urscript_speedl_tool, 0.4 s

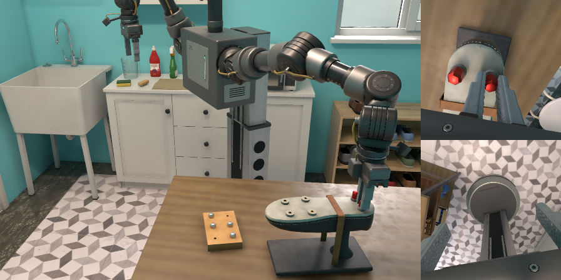R -310 327 1517, 0 100 0, -44 0 90, 110. L 367 537 795, 0 100 0, 2 0 -100, 15. Camera 726, -1 42 91, 100 1 0

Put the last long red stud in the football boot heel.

speedl(in_tool([0.000, 0.000, 0.000, 0.00, 0.00, 0.00]), a=5) # right
rq_move(0) # right
speedl(in_tool([-0.001, 0.001, 0.000, 0.00, 0.00, -0.01]), a=5) # left
rq_move(186) # left
